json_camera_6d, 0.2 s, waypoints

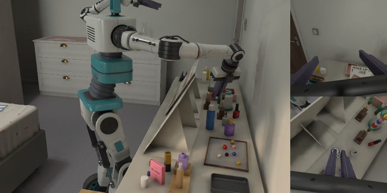R 344 -6 1426, -14 70 70, 96 -9 28, 13. L 84 -587 1918, 95 28 13, 8 19 -98, 128. Base. Camera 640, 1 -95 -33
{"right": {"position": [0.344, -0.006, 1.426], "rotation": [-0.257, -0.709, 0.657, 0.956, -0.086, 0.281], "gripper": 0.013}, "left": {"position": [0.084, -0.587, 1.918], "rotation": [0.293, -0.943, -0.157, 0.076, 0.186, -0.980], "gripper": 0.128}, "base": [0.000, 0.000, 0.000]}

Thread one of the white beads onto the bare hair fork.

{"right": {"position": [0.349, -0.047, 1.456], "rotation": [-0.222, -0.713, 0.666, 0.967, -0.073, 0.244], "gripper": 0.000}, "left": {"position": [0.085, -0.587, 1.917], "rotation": [0.293, -0.943, -0.157, 0.075, 0.186, -0.980], "gripper": 0.128}, "base": [0.000, 0.000, 0.000]}
